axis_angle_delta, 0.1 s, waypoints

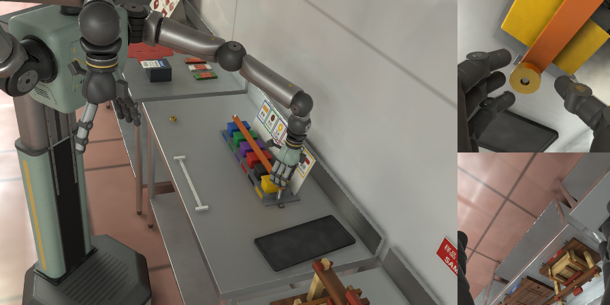R 455 -311 548, 0 0 -100, 0 100 0, 126, tips 0 -75 145, 23 74 147, 0 74 147, -23 74 147. L 674 335 99, -1 -7 -100, 17 98 -7, 46, tips 0 29 144, 23 -29 146, 0 -35 147, -23 -25 146. Base. Camera 1033 -917 1101, -35 74 -58, 86 49 11

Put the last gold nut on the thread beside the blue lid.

right position: -0.1 0.0 0.0; rotation: -0.22 -0.97 -0.07 0.1; index: 0.0 0.0 0.0; middle: 0.0 0.0 0.0; ring: 0.0 0.0 0.0
left position: -0.1 -0.3 0.2; rotation: -0.35 0.14 0.93 0.5; gripper: 4.4; thumb: 0.0 0.1 0.0; index: 0.0 -0.1 0.0; middle: 0.0 0.4 0.0; ring: 0.0 -0.3 0.1
base: 0.0 0.0 0.0
